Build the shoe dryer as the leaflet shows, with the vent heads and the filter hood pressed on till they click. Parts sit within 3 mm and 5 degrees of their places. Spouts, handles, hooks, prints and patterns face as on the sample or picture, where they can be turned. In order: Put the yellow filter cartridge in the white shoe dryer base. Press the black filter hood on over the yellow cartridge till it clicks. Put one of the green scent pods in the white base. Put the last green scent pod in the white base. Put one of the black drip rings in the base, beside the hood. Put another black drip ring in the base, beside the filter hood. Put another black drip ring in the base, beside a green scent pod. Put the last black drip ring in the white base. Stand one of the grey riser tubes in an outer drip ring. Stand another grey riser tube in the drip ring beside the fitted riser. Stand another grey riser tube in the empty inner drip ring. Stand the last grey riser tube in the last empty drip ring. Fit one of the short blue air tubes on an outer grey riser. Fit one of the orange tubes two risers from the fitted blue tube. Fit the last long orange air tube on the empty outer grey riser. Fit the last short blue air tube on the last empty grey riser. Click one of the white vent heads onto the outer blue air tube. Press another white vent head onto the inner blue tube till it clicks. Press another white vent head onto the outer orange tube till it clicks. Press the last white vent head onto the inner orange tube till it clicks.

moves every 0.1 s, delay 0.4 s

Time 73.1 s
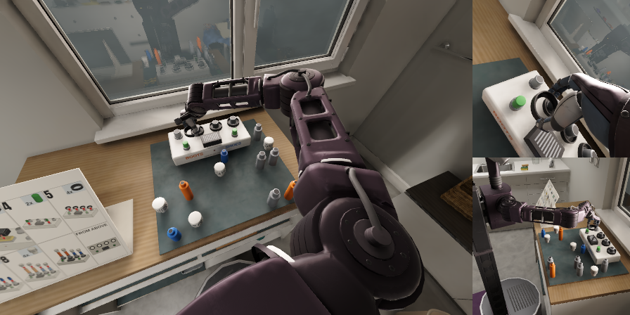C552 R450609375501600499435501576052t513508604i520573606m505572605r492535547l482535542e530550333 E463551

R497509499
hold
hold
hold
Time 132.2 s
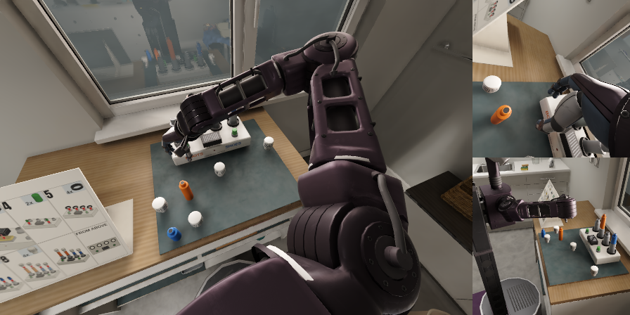C552 R456600327500600501409500540053t512506604i520572605m506572605r492534556l482533550e541535331 E463551

R500507494
hold
hold
R500501498500499499500
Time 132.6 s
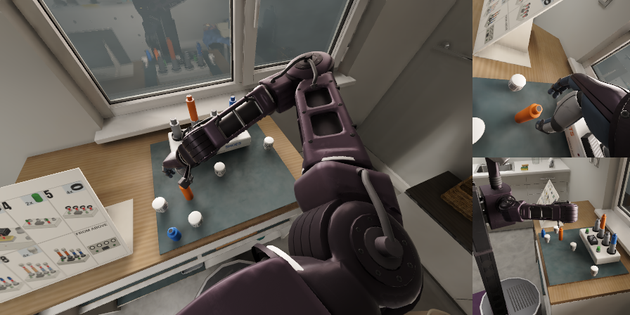C552 R456610318500600501407499536053t512506604i520572605m506572605r492534556l482533550e537542333 E463551

hold
hold
R500501497500500500500
R499504497t500506500i500495500m500495500
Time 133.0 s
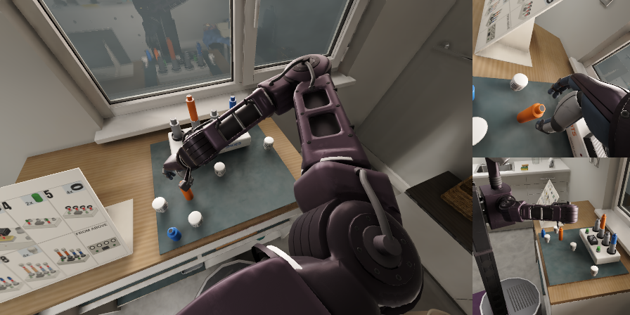C552 R456610318500600500407500536053t512506604i520572605m506572605r492534556l482533550e537542333 E463551

R499511497
R499519497t500506500i500495500m500495500
R499524497t500504500i500495500m500495500
R500523497t500504500i500495500m500495500e496513501
R500519497t500504500i500495500m500495500
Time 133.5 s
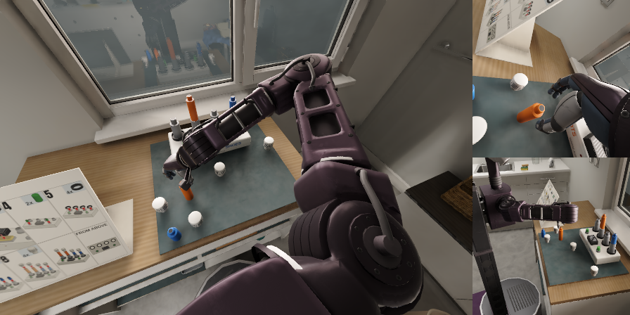C552 R456611318500600500407500536048t512509604i520570605m506570605r492534556l482533550e536543333 E463551

R500512497t500504500i500495500m500495500
Rt500504500i500495500m500495500
Rt500504500i500495500m500495500
Rt500504500i500495500m500495500
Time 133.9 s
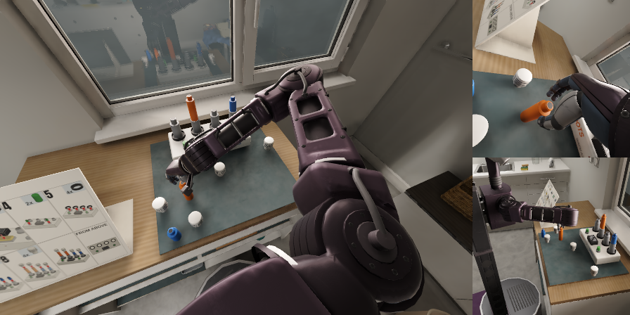C552 R456619318500600500407500536036t513514604i520564605m506563605r492534556l482533550e535548333 E463551

Rt500504500i500495500m500495500
Ri500498499m500498499
Rt501514496i499494498m499495497r500500498l500500499
R500500498t502524492i499490497m499491496l500500498
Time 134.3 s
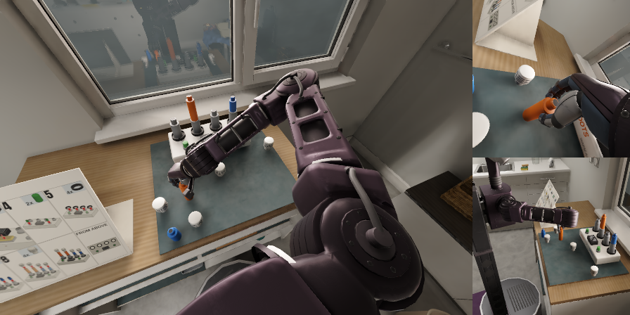C552 R456621318500600500407500536027t513518604i520558605m506558605r492534556l482533550e535549333 E463551

R499491501500501500500t503527490i498488496m499489495r500500497l501500498
R497480507500502500500i498486496m500488495l501500498
R493471520500504500500t502524491m500487495r500500498l501501498
R489467534500506499500t502524492r500500498l500500498
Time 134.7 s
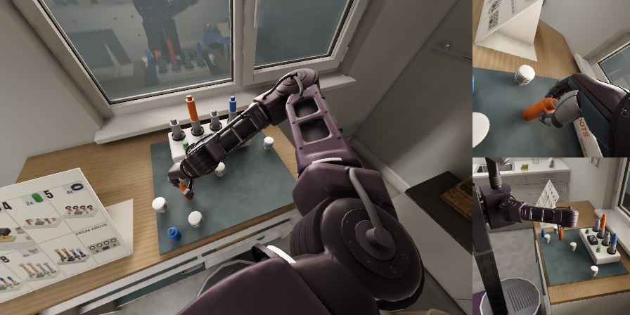C552 R456621318500600500407500536023t513521604i520557605m505556605r492534554l482533549e535549333 E463551

R486466543500508499500r500500498l500500498e496473498
R485465546500510500500e489474497
R485466546500513500500t502525491r500500498l500500498
R485466546501515500500
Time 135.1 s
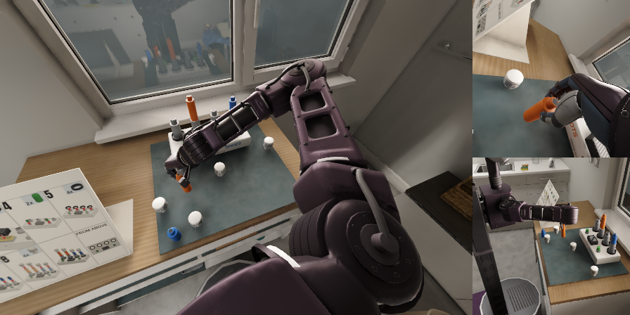C552 R453611327500600500409500540022t513521604i520557605m505555605r492534552l483534546e536542333 E463551

R485467546501515500500
R485468547501515500500m499488496r500501498l500501499
R485469547500514500500
R485470547500513500500
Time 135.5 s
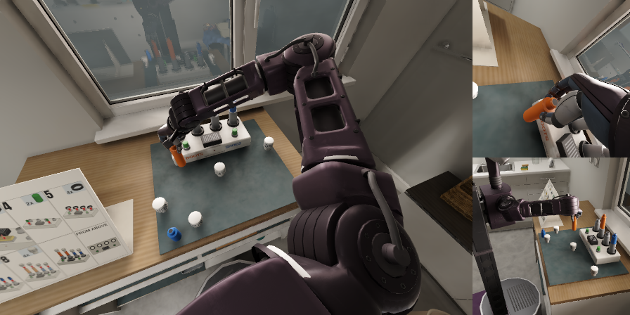C552 R447597346500600500416500555022t513521604i520556605m505555605r492534549l482533544e533532331 E463551

R486474546500510500500
R486479544501508500500r499501499l500501500e456511497
R490491533501505500500
R494503519501503500500
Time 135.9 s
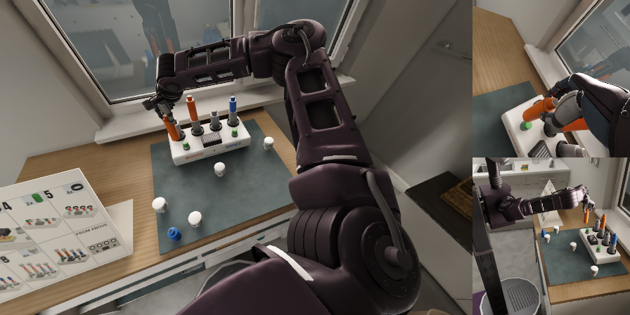C552 R441585366500600499428501570022t512521604i520556605m504555605r492535548l482534543e524528330 E463551

R499507507
R501504500
hold
hold
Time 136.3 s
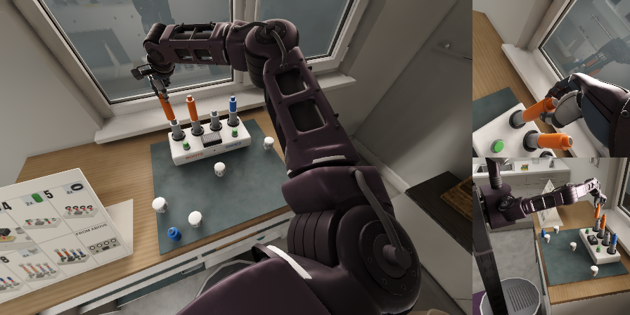C552 R436580381500600499434501575022t512521604i520556605m504555605r491535547l482535543e514529329 E463551

R501502493502500500500
R501504493503500501500
R502506493
R502508494
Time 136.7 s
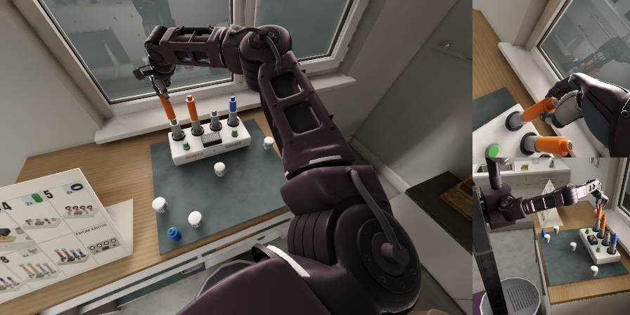C552 R436581382500600500434500575022t512521604i520556605m504555605r491535547l482535543e513530329 E463551

R501511496
R500513496
R501517496
R502522498
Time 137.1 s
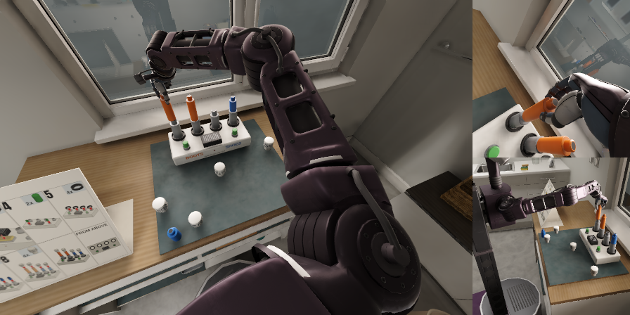C552 R436583381499600502434498575022t512521604i520556605m504555605r491535547l482535543e515530330 E463551

R502522500
R502517498
R502508496
R502503495
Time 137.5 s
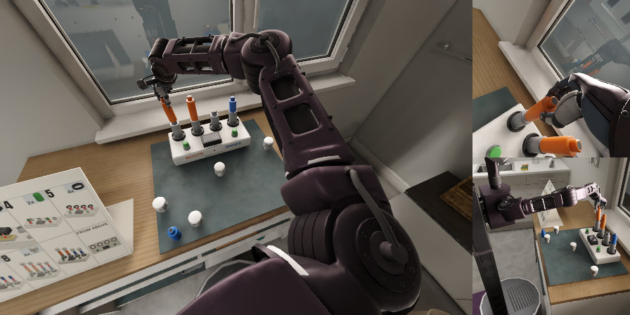C552 R436587382498600502434497575021t512521604i520556605m504554605r491535547l482535543e514533331 E463551

R501502495
hold
hold
Rt501513497i499493498m501495498
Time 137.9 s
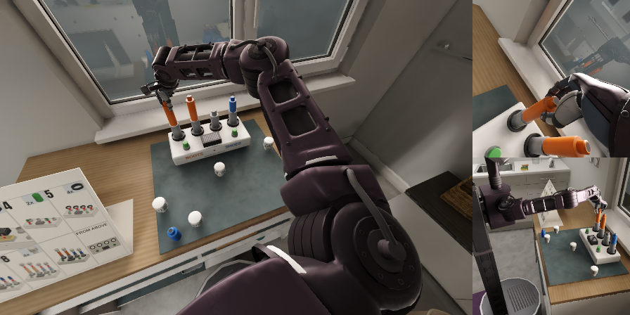C552 R436590382498600502434497575021t511521604i520556605m504554605r491535547l482535543e514535331 E463551

R501501495t500499500i500499500m500499500
Rt500498500i500502500m500502500
Rt500496500i500504500m499504500
R501500495t501492500i500511500m500511500r500500501l500500501
R501496495t501485500i500515500m500517500r500497503l500498504
R501486495t501489500i500511500m501513500r500499505l500499503
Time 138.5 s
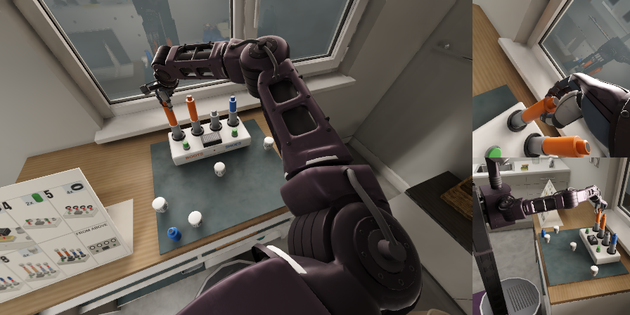C552 R436589382499600502434498575025t511519604i520557605m504555605r491535547l482535543e514534330 E463551

R502477492500499500500t501495500r500499503l501498504
R504473480500495500500r500500502l501499503e501491498
R506476464500492500500m501500500r500500502e510488499
R507485450500489499500
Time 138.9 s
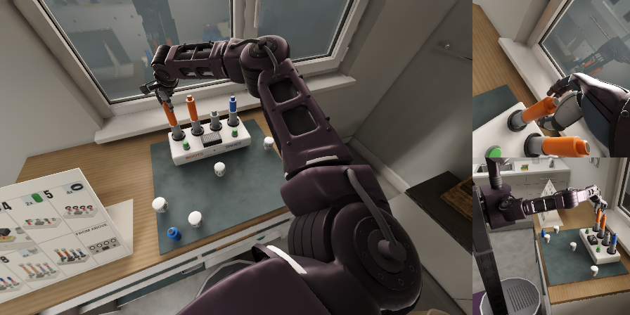C552 R436588382499600502434498575052t512507604i520571605m504571605r491533550l481534546e514534330 E463551

R509497443500487499500r500500502l500500502
R509506441500484499500
R509511442500482499500r500500502e515507503
R508513445499481499500e511508503
